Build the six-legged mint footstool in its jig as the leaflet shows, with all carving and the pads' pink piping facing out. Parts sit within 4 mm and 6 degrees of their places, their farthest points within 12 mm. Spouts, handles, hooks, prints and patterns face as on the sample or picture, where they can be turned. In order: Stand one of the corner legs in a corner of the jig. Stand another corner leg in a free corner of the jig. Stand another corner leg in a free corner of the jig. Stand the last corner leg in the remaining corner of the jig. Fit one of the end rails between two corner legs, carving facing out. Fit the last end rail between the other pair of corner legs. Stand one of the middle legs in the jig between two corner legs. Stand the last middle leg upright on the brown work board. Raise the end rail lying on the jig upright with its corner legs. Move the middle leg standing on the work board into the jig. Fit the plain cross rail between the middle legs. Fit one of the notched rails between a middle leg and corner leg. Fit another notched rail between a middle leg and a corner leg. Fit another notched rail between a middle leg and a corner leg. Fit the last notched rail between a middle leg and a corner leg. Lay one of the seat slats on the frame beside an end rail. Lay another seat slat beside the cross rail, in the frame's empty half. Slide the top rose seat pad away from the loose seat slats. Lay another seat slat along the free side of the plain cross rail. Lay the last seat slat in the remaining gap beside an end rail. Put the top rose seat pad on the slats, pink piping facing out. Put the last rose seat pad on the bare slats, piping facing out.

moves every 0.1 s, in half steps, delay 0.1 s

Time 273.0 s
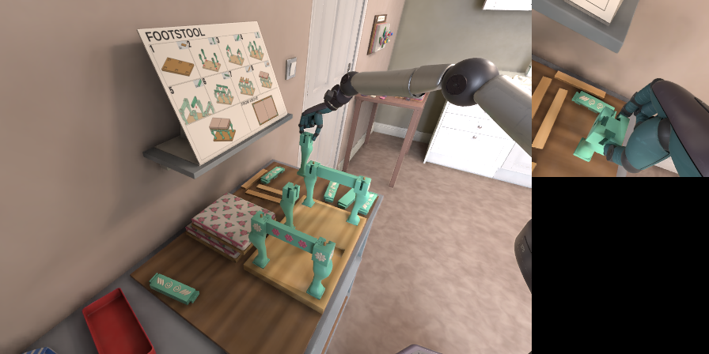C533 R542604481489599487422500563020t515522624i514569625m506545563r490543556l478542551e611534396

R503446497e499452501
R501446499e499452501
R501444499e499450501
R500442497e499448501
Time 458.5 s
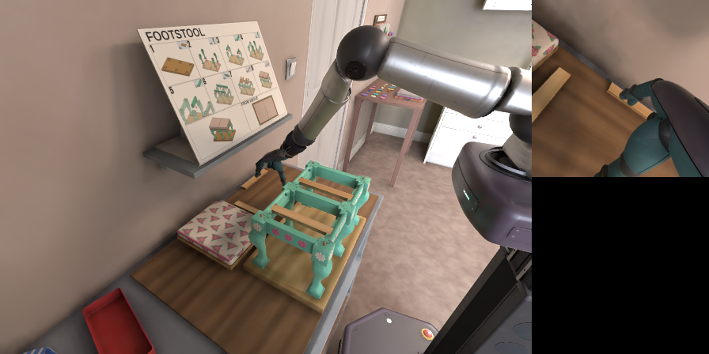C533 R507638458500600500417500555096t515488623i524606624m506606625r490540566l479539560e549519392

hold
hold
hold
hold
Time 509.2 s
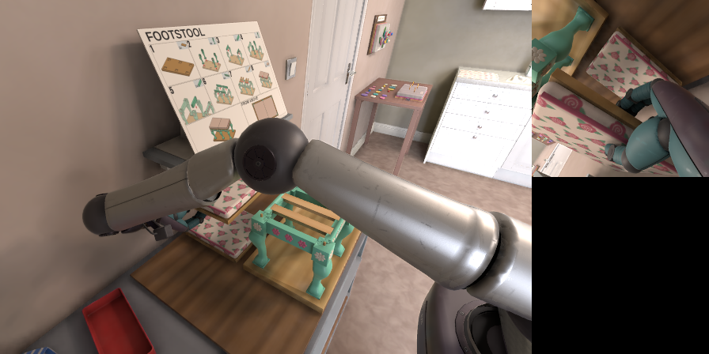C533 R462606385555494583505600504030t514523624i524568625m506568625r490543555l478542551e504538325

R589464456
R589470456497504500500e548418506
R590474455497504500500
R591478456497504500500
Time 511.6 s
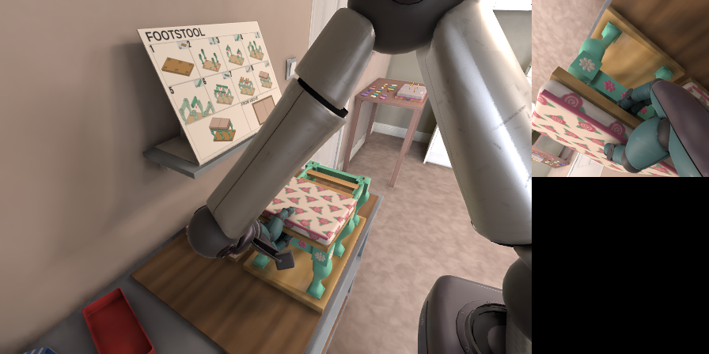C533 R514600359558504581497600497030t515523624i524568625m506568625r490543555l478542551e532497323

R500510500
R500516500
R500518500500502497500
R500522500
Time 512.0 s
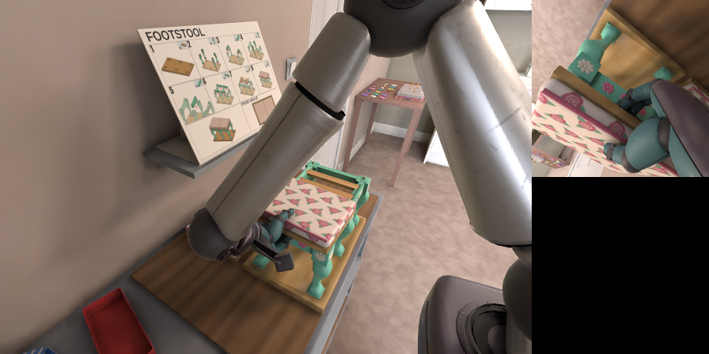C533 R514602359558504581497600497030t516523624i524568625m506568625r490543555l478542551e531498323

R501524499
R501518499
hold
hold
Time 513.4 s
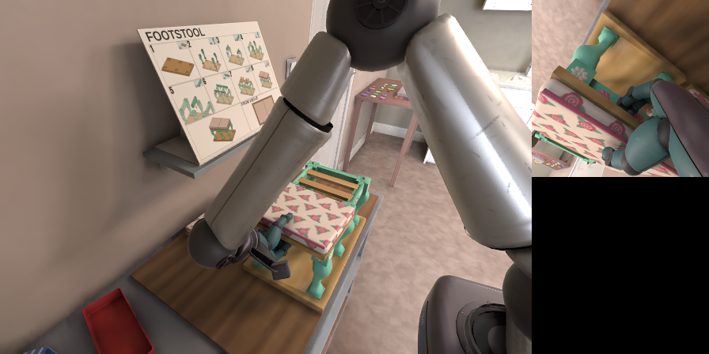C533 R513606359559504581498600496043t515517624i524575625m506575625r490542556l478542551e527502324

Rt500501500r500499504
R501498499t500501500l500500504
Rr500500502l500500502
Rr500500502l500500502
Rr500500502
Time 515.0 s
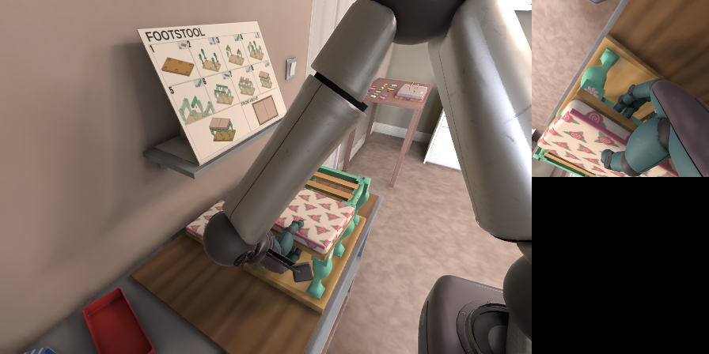C533 R518606351558517580490599486051t515514624i524580625m506580625r490540566l478540559e535495323

hold
hold
Rt500505500i500495500m500495500
hold
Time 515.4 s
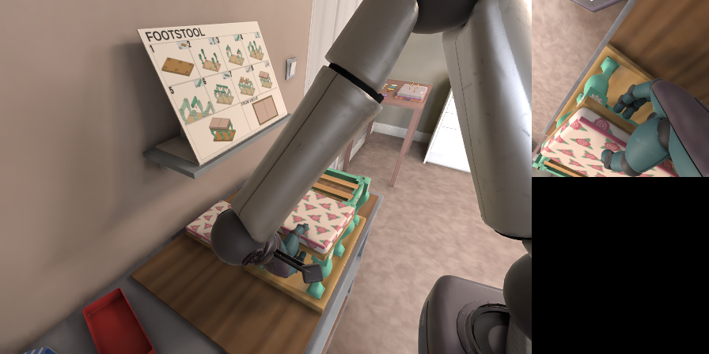C533 R520605348557522579487598482051t515514624i524580625m506580625r490540566l478540559e538493322

Rt500505500i500495500
Rt500504500i500495500m500495500
Rt500504500i500495500
Rt500504500i500495500m500496500
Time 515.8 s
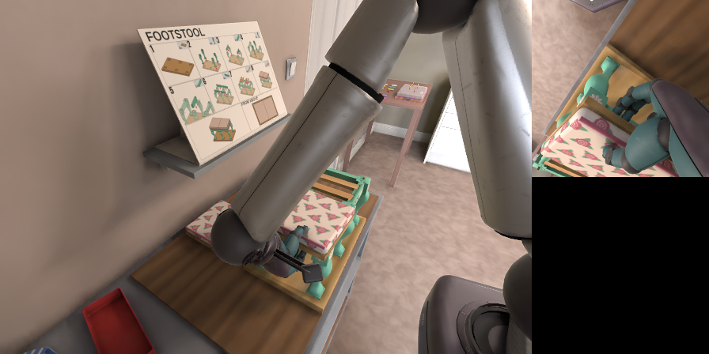C533 R520605348557522579487598482040t515519624i524574625m506574625r490540566l478540559e538493322

Rt500504500i500495500m500496500
Rt500499500i499500500m500495500
Rt500505499i499497499m500498499
Rt501517496i499492498m500494498r500500498l501500498
Rt502527492i499487497m499490496r500500497
Rt502528491i498486496m499488495l501500497
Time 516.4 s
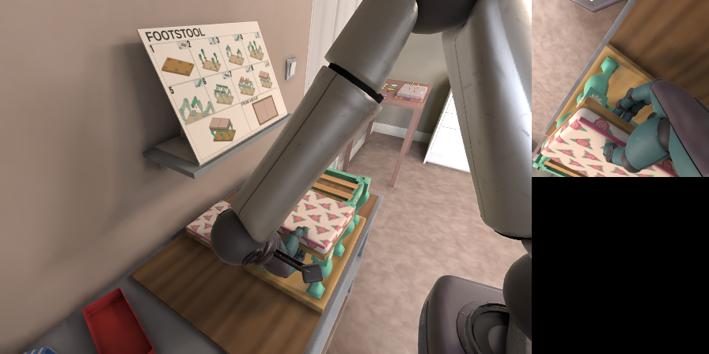C533 R520605348557522579487598482033t515522624i524570625m507570625r490540566l479540559e538493322

Rt502528491i498485496m499487495r500500497
Rr500500497l500500498
Rl500500498
Rr500500497l500500498
hold
Rr500501497l500501498
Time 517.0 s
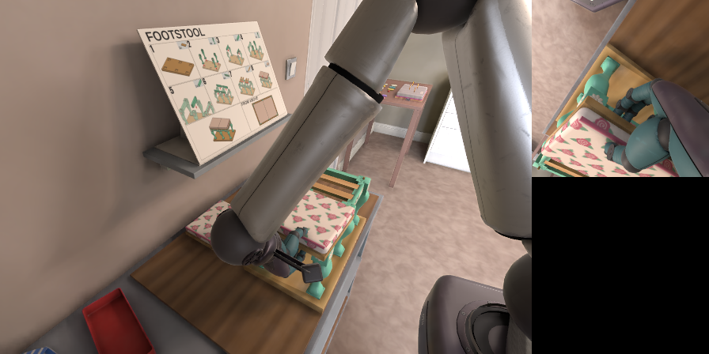C533 R520605348557522579487598482031t515524624i524570625m506570625r491540560l479540555e538493322

hold
R503500503
R509500511r499501498l500501498
R514498518499502501500
R518498522
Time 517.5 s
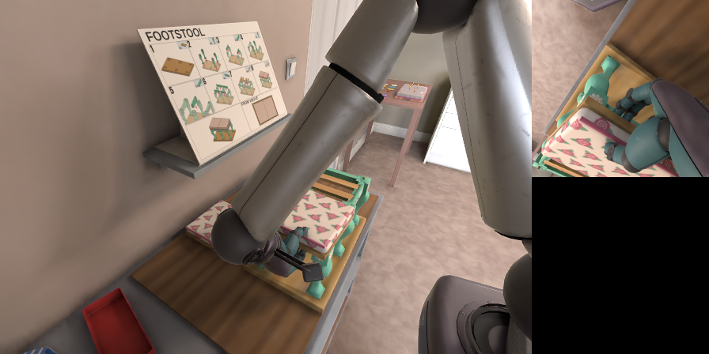C533 R520605349557522579487598482031t515524624i524569625m506570625r490541557l479541552e538493322

R515496519500502497500
R510494512502500491500r500502499
R505490507506500487500
R503488503509500484500
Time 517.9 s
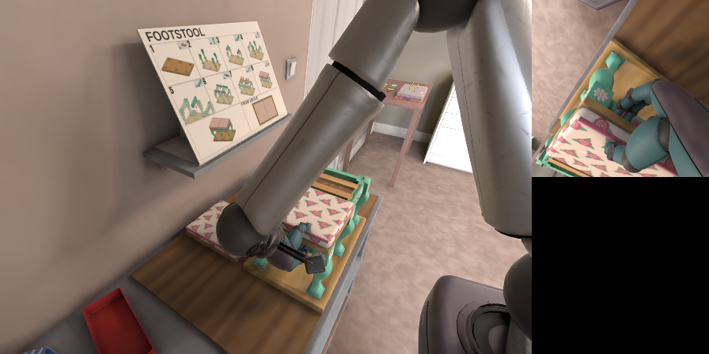C533 R522605352558520579490598483031t515524624i524570625m506570624r490543556l478542551e539492323

R504490504508500485500
R506492505
R509496508
R509496511
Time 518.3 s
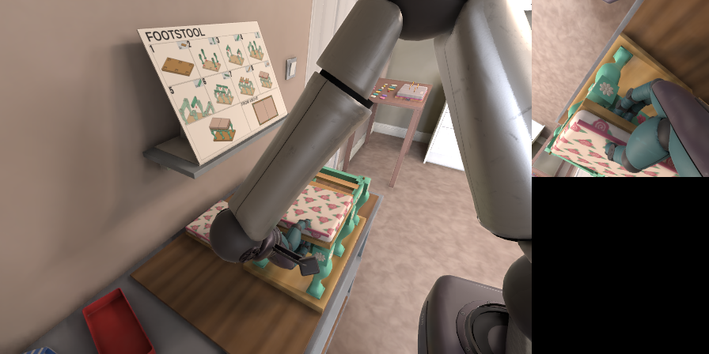C533 R522603353559513580497599486031t514524624i524569625m506570624r490543555l478542551e536494323

R509500508500500503500
R506504505498500509500
R504508504496500513500
R503508503494500516500
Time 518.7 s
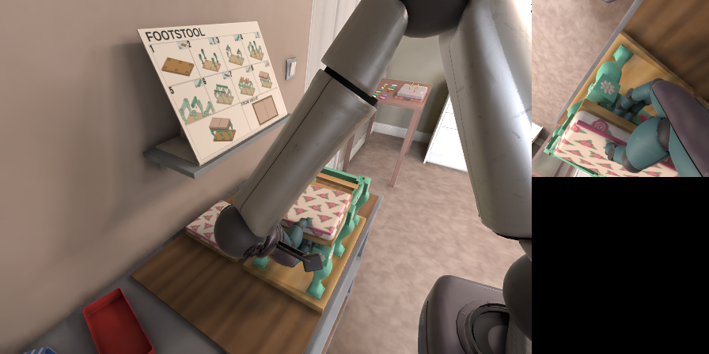C533 R523604354559515579494599485031t514524624i524569625m506570624r490543555l478542551e537494323

R503508500494500513500
R503504500495500509500
hold
hold
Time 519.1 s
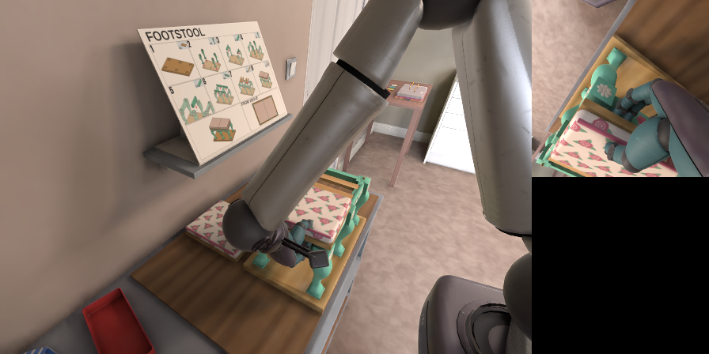C533 R523605354558521579488598483031t514524624i524570625m506570625r490543555l478542551e540492323

hold
Rt503521494i499488497m500490497
Rt501507499i500496499m500496499
Rt500499500i500501500m500501500
Rt500497500i500503500m500503500
Rt500495500i500505500m500505500
Rt500489500i500509500m500509500r500498504l500499504
Rt500492500m500508500r500499503l500499503
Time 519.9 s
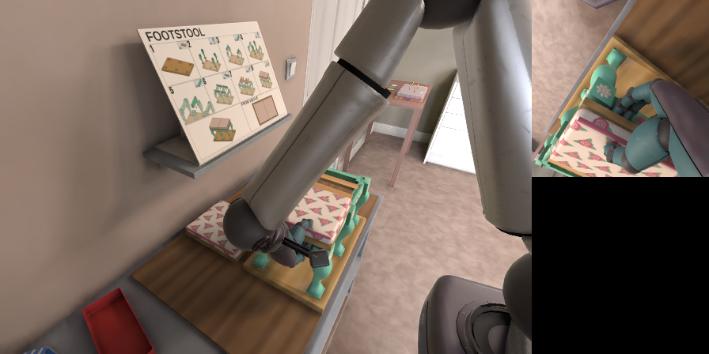C533 R523605354557522579487598482038t515521624i524574626m506574625r490543555l478542551e541492323

Ri500504500m500503500r500498507l501498506
Rt501500500r500499503l500500503
Ri500499500r500500502l500500503
Rr500500502l500500502
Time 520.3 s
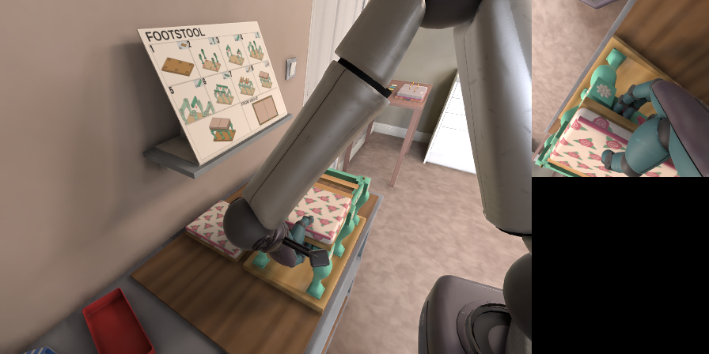C533 R523605354557522579487598482052t514514624i524581626m506581625r490541561l478540556e541492323

hold
hold
R489500485t500503500i500498500m500498500r500499503l501499501
R472498474t500508499i499496499m500496499r500499500l501500499
R453494487t500501500i500499500m500499500r500500502l501500501
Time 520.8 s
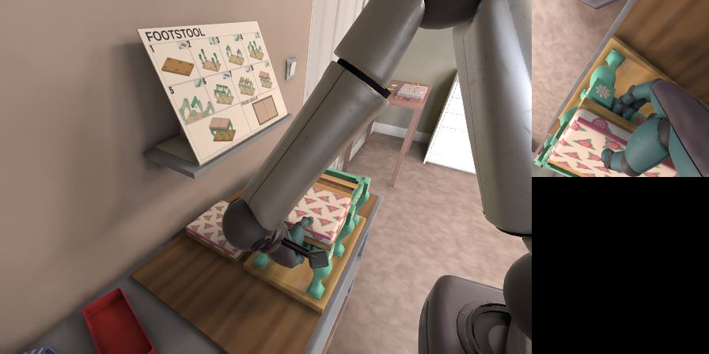C533 R523605354558522579487598482050t515515624i524579626m506579625r490541564l478539558e540492323

R440490513t500498500r500500501l500500501e481518515
R434486534
R431486543
R430484544
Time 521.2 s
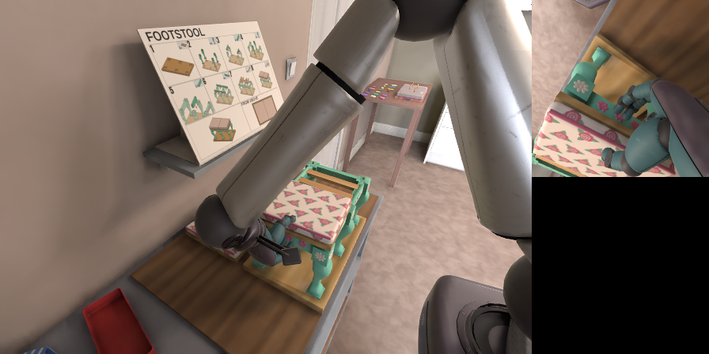C533 R512604355558522579487598482047t515516624i524578626m506578625r490540566l479539559e537494324

R430484541
R432486541
R438486541
R459490536
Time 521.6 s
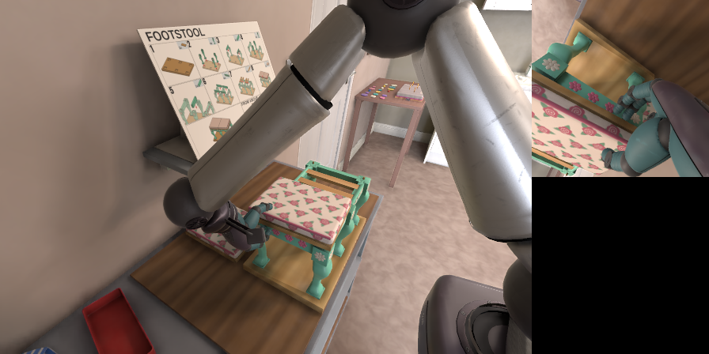C533 R500601362558522579487597482048t515515624i524578626m506578625r490540566l479539559e533499327

R483492530
R501496523
R509498517
R512498511
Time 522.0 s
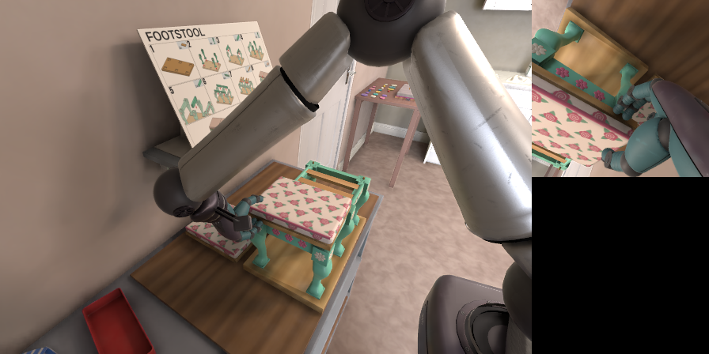C533 R496600366558522579487598482048t515515624i524578626m506578625r490540566l479539559e531501328

R513498509
R513498509
R512500508
R509500502
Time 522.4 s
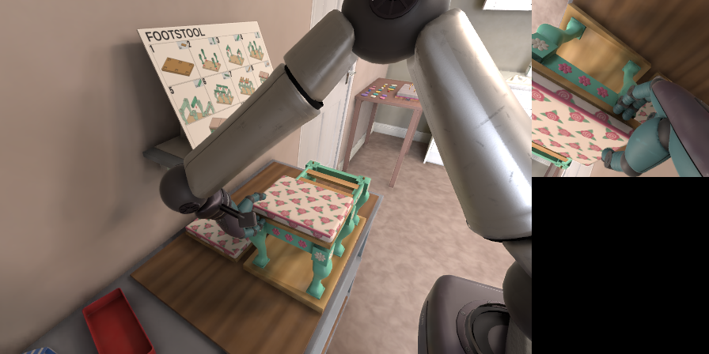C533 R498600369557522579487598482048t515515624i524578626m506578625r490540566l479539559e532500329

R504500498e503502508
R501500496e502504507
hold
hold
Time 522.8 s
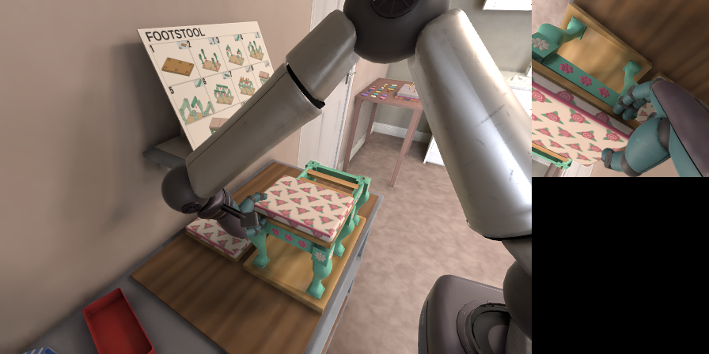C533 R498600368557522579487598482048t515515624i524578626m506578625r490540566l479539559e533500329

R503498500
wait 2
R512502484t500499501i500501500m500501500
R526506469500498500500
R541510459500496500500t500499500
R553512457
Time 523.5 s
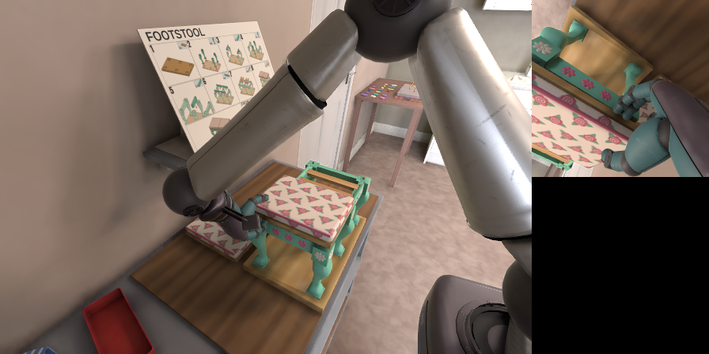C533 R500601366557522579487598482050t515514625i524579626m506579625r490540566l479539559e533500329

R560512458501496501500
R563514458501496501500
R563514458500496500500
R563514458500496500500
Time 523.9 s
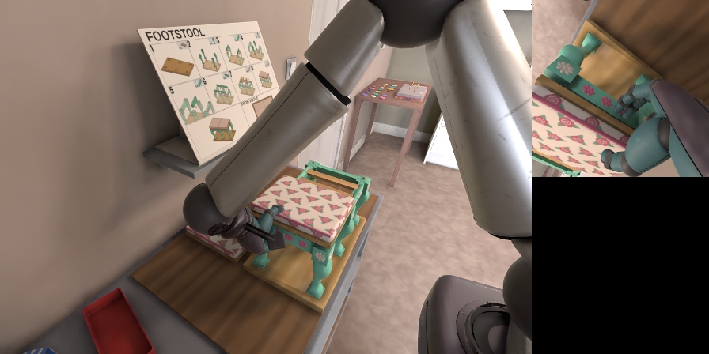C533 R509603359555522581488598482050t515514624i524579626m506579625r490540566l479539559e536496325

R561512463500496500500e515484489
R555510472500496500500e517486494
R546506494
R536504514
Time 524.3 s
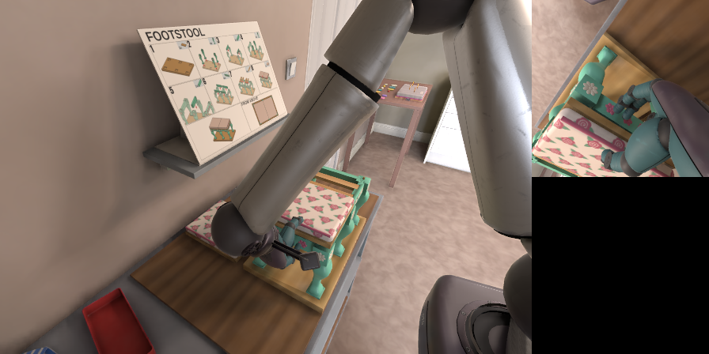C533 R519605353553521582488598482050t515514624i524579626m506579625r490540566l479539559e539492323

R523500519
hold
hold
Rt500505500i500495500m500495500
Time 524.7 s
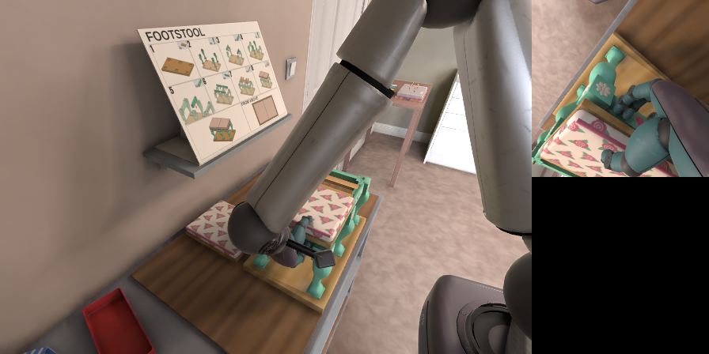C533 R523606355553522582488598482050t515514624i524579626m506579625r490540566l479539559e541492323

hold
Rt500505500i500494500m500495500
Rt500504500i500494500m500495500
Rt500504500i500494500m500495500
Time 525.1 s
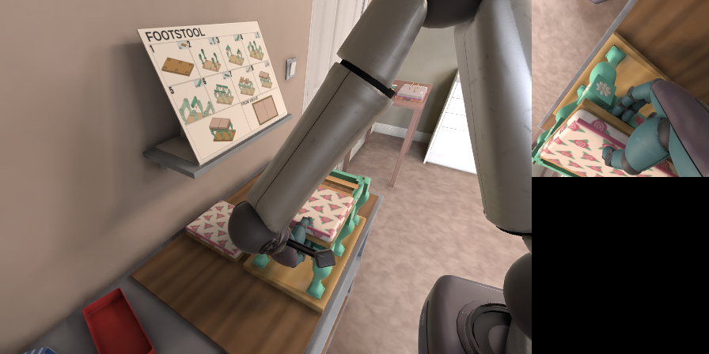C533 R523606355553522582488598482041t515518624i524574626m506575625r490540566l479539559e541491323

Ri500494500m500495500
Rt500504500i500499500m500498500
Ri499496499m500498499
Rt501515497i499491498m500493498r500500498l500500498
Rt502524493i498486496m500488495r500500497l501500497
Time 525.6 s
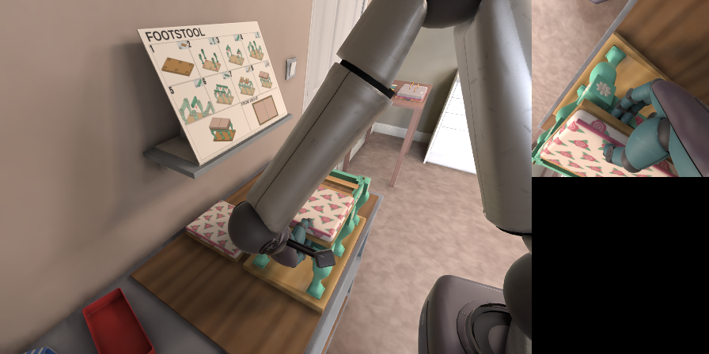C533 R523606355553522582488598482034t515522625i524570626m506571625r490540566l479539559e541491323

Rt502527492i498484496m500486495
Rt502528491i498483495m499485495r500500497l501501497
Rr500500497
Rl500500498
Rr500500497l500500498
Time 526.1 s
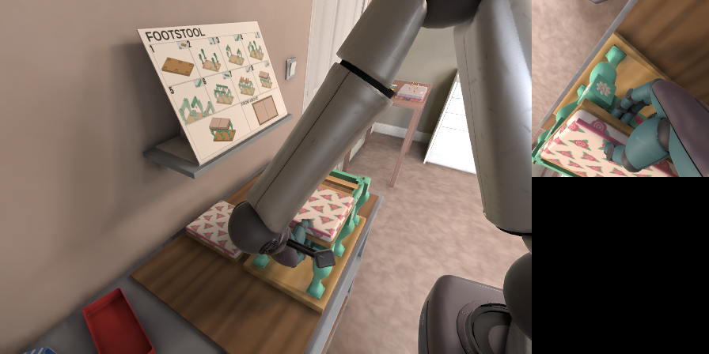C533 R523606355553521582488598482031t515524624i524569626m506569625r490540561l479540555e541492323

hold
Rr500501497l500501498
R504500498
R504500496
R505500491r499501499l500501498
R505500488500498500500
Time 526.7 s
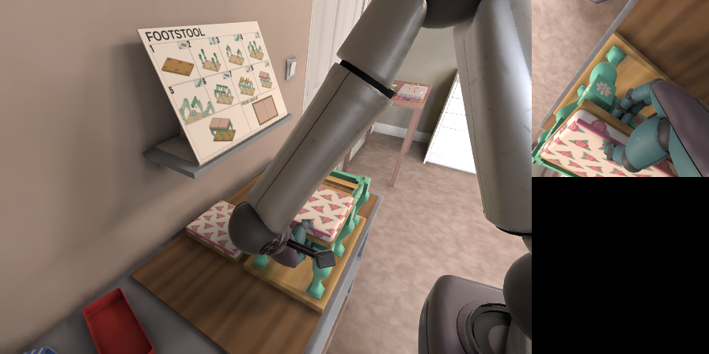C533 R523606355553521582488598482031t515524624i524569626m506569625r490541557l479541552e541492323

hold
R503504494r500501499
hold
hold
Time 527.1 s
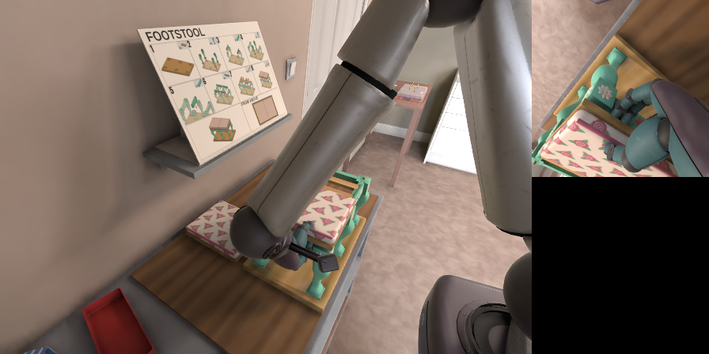C533 R524606354552521583489598482031t515524624i524569626m506569625r490542557l478541551e540491323

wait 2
R503500500
Rt502522494i498488497m500490496r500501500
Rt501507499i499496499m500496499
Rt500499500i500501500m500501500r500499500
Rt500497500i500503500m500503500r500499500
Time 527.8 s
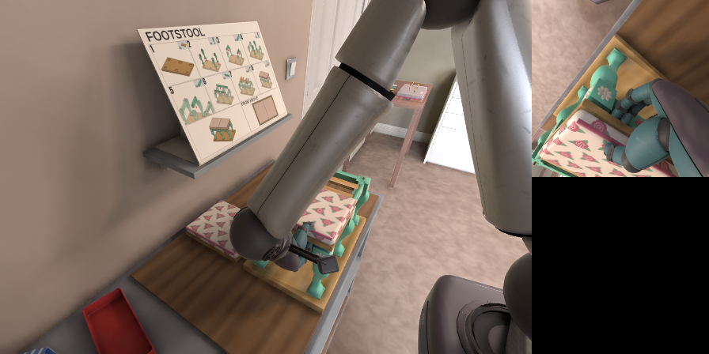C533 R524607354552521583489598482032t515523624i524569626m506569625r490543556l478542551e540492323

Rt500495500i500505500m500505500
Rt500491500i500510500m500510500r500499504l500499503
Rt500493500i500508500m500508500
Rt500496500m500504500r500499507l501498506
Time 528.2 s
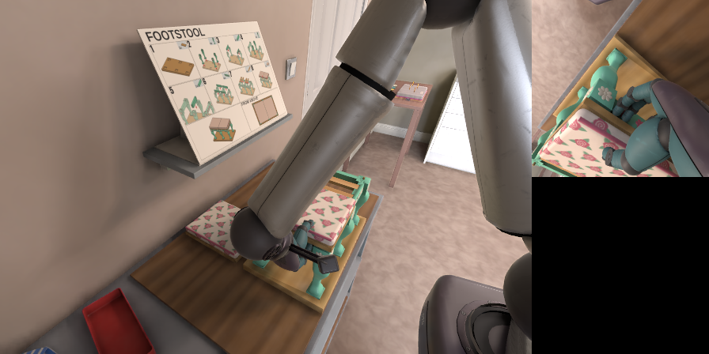C533 R524607354552521583489598482043t515517624i524575626m506575626r490542557l478541551e540492323

Ri500501500l500499503
Rt500501500r500500504
Rr500500502l500500502
Rr500500502
hold
Rl501500502
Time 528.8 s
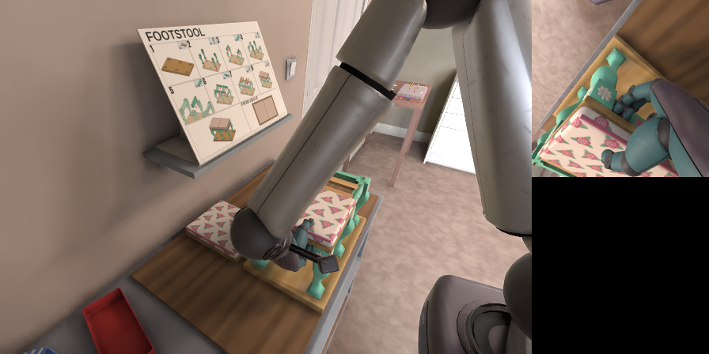C533 R524607354552521583489598482051t515514624i524580626m506579626r490540564l478539557e540492323

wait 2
R492502485503500500500
R485504472504500498500
R486508477507500495500
R495510493510500495500
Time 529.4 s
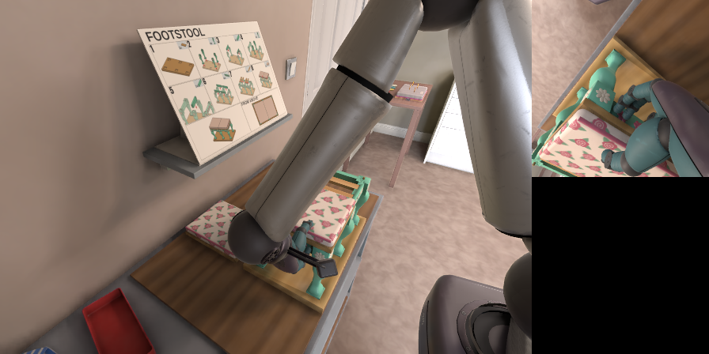C533 R523607352552520583489598483050t515514624i524580626m506579626r490540566l479539559e538492323

R511508515
R518504525504500498500
R518502522
hold
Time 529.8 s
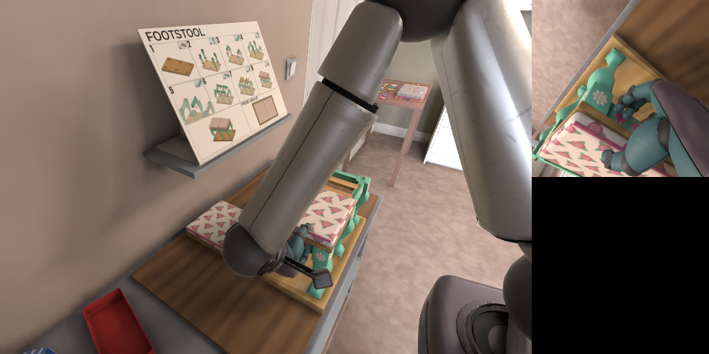C533 R523608352553515584491599487050t515514624i524580626m506579626r490540566l479539559e535494323

hold
Rt500505500i500495500m500494500
hold
Rt500505500i500495500m500494500
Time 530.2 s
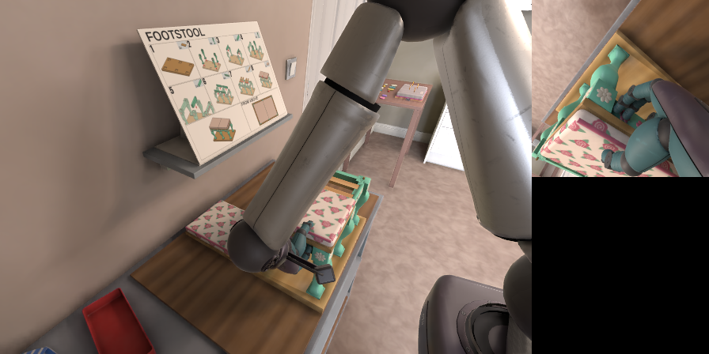C533 R524608354553515584491599487049t515515624i524579626m506578626r490540566l479539559e536494323

Rt500504500i500494500m500494500
Rt500504500i500494500m500494500
Rt500504500i500494500m500494500
Rt500504500i500494500m500499500
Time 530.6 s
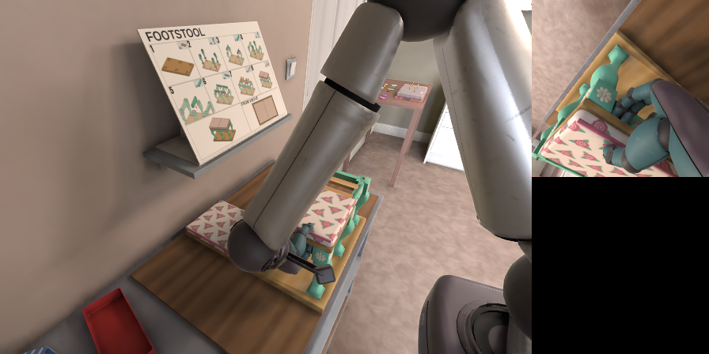C533 R524608354553515584491599487037t515520624i524572626m506571626r490540566l479539559e536494323

Rt500506499i500496499m500496498
Rt501516496i499492497m500491496r500500498l500500498
Rt502526492i498487496m500486494r500500497
Rt503528491i498485496m500485494l501500497
Rt503528491i498485496m499484494r500500497
Rr500500497l501501498
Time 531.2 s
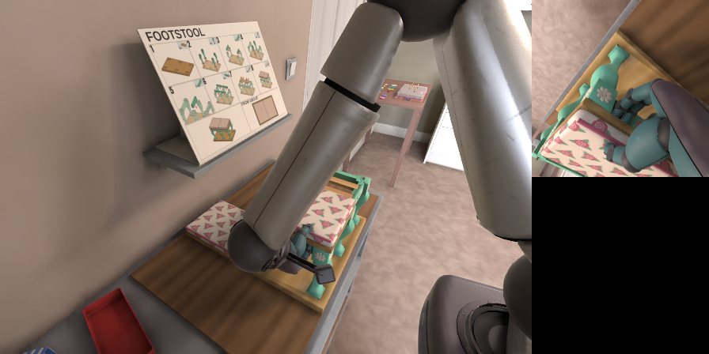C533 R524608354553515584491599487031t515523624i524569625m506569625r490540564l479539557e536494323

Rl500500498
Rr500500497l500500498
hold
Rr500501497l500501498
R501498499
R500498497
R498498496499500501500r499501498l500501498
R497498494
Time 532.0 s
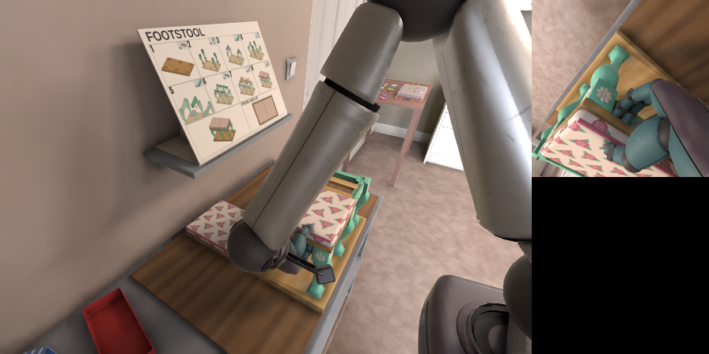C533 R524608354553515584492599487031t515524624i524569625m506569625r490541558l479541553e536494323

R497500494
R498504496r500502499
hold
hold
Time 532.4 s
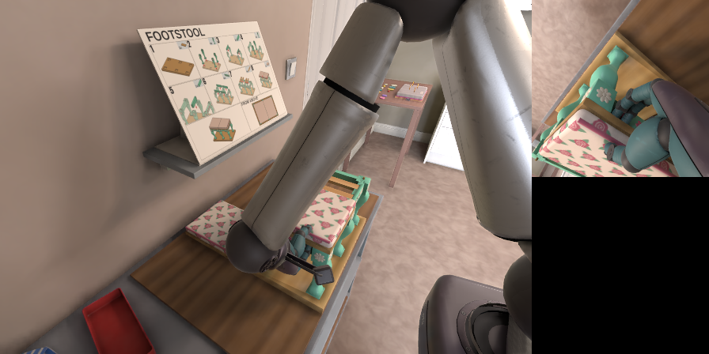C533 R523608353553515584491599487031t515523624i524569625m506569625r490542556l478541551e535495323

Rm500486495
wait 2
R503502497t501515497i499493499m500493498
Rt499500500i499500500m499500500
Rt500498500i500502500m500502500
Rt500497500i500505500m500504500
Rt501492500i501511500m500511500r500499502l500499501
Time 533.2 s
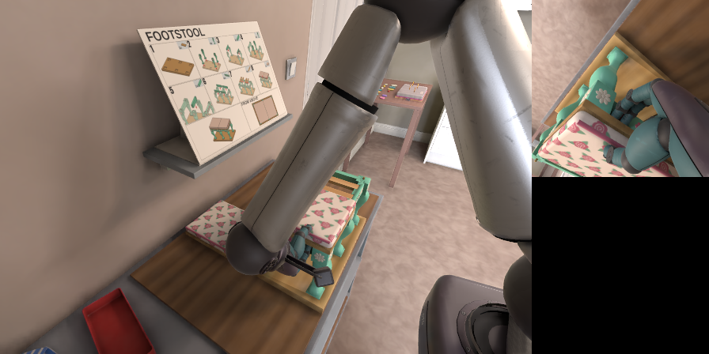C533 R523609353553515584491599487034t514520625i523568626m506569626r490543556l478541551e535495323

Rr500496504l500498505
Rt501496500r500499505l500499504
Rr500499503l500499503
Rt500502500r500501505l501500502
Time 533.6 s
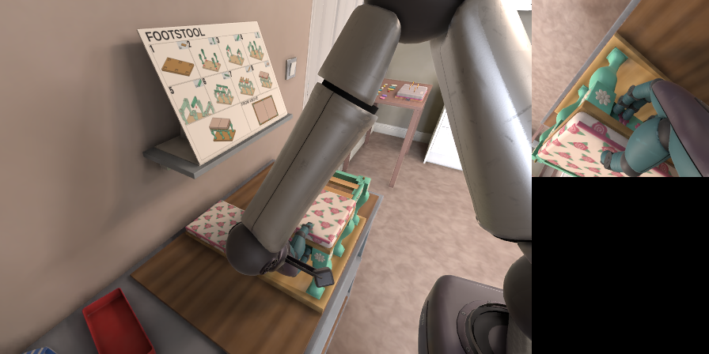C533 R523609353553516584491599487051t515513625i524579626m506579626r490541559l478540554e535495323

Rm501500500
Rl501500502
Rr500500502l500500502
hold
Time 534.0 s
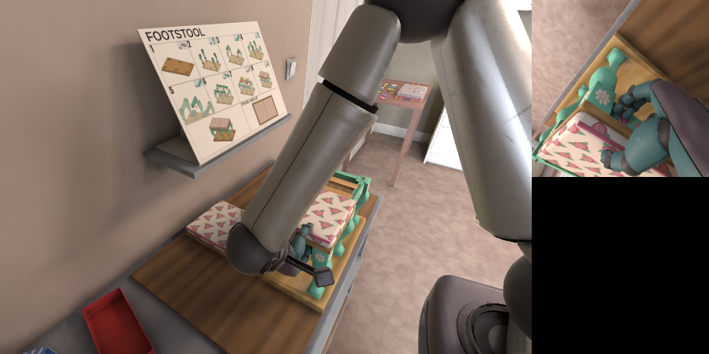C533 R523609353553516584491599487051t515514625i524580626m506580626r490541564l479540556e535495323

Rr500499501l500500502
Rr500499501
hold
R500500497t500505500i500495500m500494500
R489498482496500502500
R477492468493500505500t500505500i500495500m500494500
R473474473482502511500t500504500i500494500m500494500e535478497
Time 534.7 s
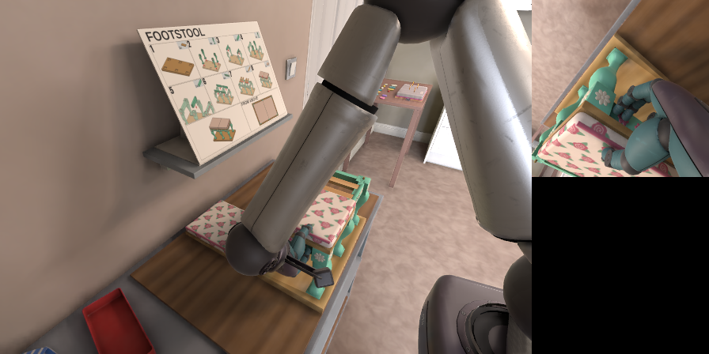C533 R523609352553516583491599486044t515517625i524576626m507575626r490540566l478539559e535495323

R478458491472502518500t500504500i500494500m500494500e572458498
R487444515466502523500t500504500i500494500m500494500e603448497
R493440531463502526500t500505500i500494500m500494500e610450492
R496444540462502527500t500505500i500494500m500494500
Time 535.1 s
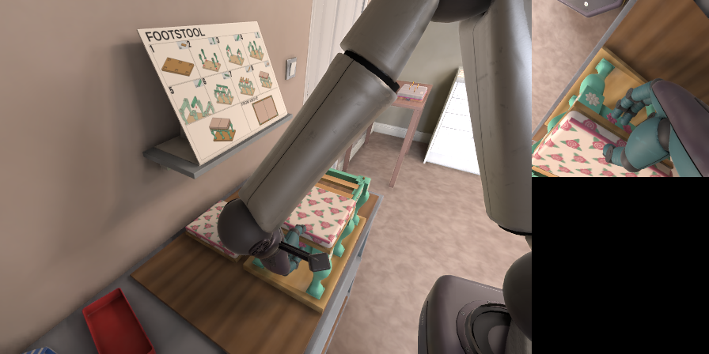C533 R519605349552529581485596476034t515521625i524570626m507569626r490540566l478539559e545489322

R495448544462502527500t500505500i500494500m500494500
R498456547462502527500t500505500i500494500m500494500
R498464550462502527500t499506500i500494500m500494500
R501478550460502526500t499506500i500494500m500494500
